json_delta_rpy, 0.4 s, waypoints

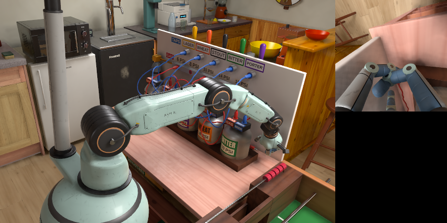R 753 -138 47, 40 4 -92, -67 69 -26, 76, tips 0 19 119, -18 -9 92, -86 50 137. Base. Camera -332 -647 844, 57 67 -47, 77 -64 3

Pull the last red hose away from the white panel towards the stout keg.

{"arm": {"position": {"x": 18.4, "y": 0.1, "z": -31.2}, "rotation": {"roll": -6.1, "pitch": -1.7, "yaw": 4.0}, "grip": 0.57, "thumb": {"thumb_x": 0.0, "thumb_y": 7.1, "thumb_z": -11.4}, "index": {"index_x": 0.8, "index_y": -1.7, "index_z": 3.7}, "middle": {"middle_x": 0.7, "middle_y": 0.2, "middle_z": -0.3}}, "base": {"forward": -0.2, "left": 0.1, "turn_left": 0.0}}
